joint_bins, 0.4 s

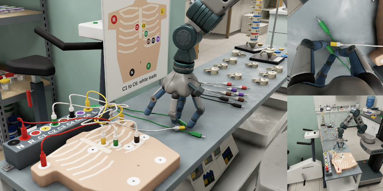R joints 66 -79 27 117 0 31 -4, 489 -68 29, 8 2 -100, 95 28 9, 123, tips 0 -47 159, 10 0 153, 0 94 157, -10 0 153. Torso joints 549. Base. Camera 35 651 459, 58 -72 -39, -78 -63 0

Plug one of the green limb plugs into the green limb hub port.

126 130 107 126 128 151 128 195 128 129 129 128 128 128 128 128 128 128 128 128 128 128 128 128
